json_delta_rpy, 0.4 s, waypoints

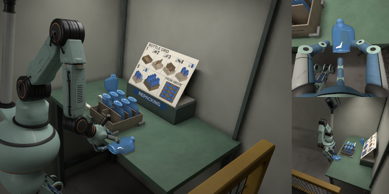R 181 -324 74, 75 7 -65, -32 -82 -46, 61, tips 0 -39 147, 33 19 147, -33 19 147. Base. Camera -447 -1148 805, 64 64 -43, 74 -67 10

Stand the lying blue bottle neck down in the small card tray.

{"arm": {"position": {"x": -19.6, "y": -1.5, "z": -24.1}, "rotation": {"roll": 2.0, "pitch": -28.7, "yaw": -1.8}, "thumb": {"thumb_x": 0.0, "thumb_y": -0.1, "thumb_z": 0.0}, "index": {"index_x": 0.1, "index_y": 0.0, "index_z": -0.1}}}
